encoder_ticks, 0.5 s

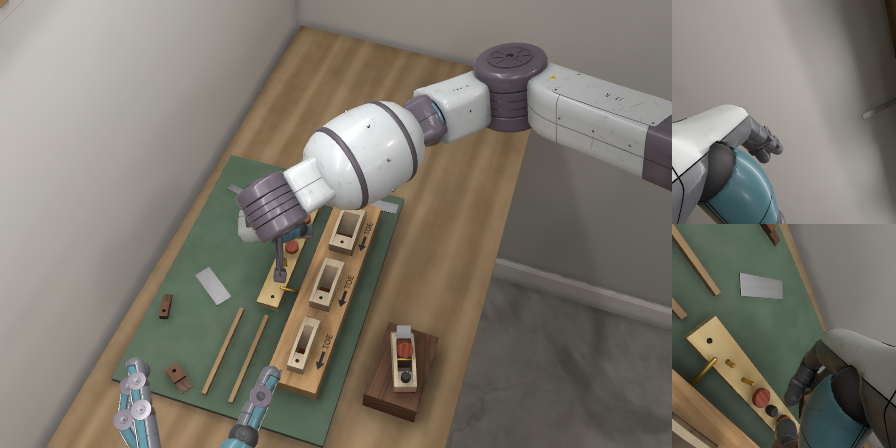R joints 82 33 -80 93 42 -103 36, 708 -197 96, -34 -58 -74, 91 0 -41, 6, tips 24 40 133, 26 77 135, 9 54 93. L joints 18 30 11 131 68 -38 76, 610 221 428, 33 -93 17, -94 -34 1, 119, tips 22 14 152, 30 -130 154, 6 -130 154. Torso joints 535. Base. Camera 369 444 1130, 22 -54 -81, -92 -38 1
2978,2424,1142,3104,2520,873,2463,6,24,40,133,26,77,135,9,54,93,2253,2387,2169,3534,2823,1612,2916,119,22,14,152,30,-130,154,6,-130,154,535,0,0,2048

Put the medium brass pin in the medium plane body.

3004,2331,1035,3038,2411,737,2632,6,24,40,133,26,77,135,9,55,92,2254,2387,2170,3534,2824,1612,2916,119,22,14,152,30,-130,154,6,-130,154,535,0,0,2048
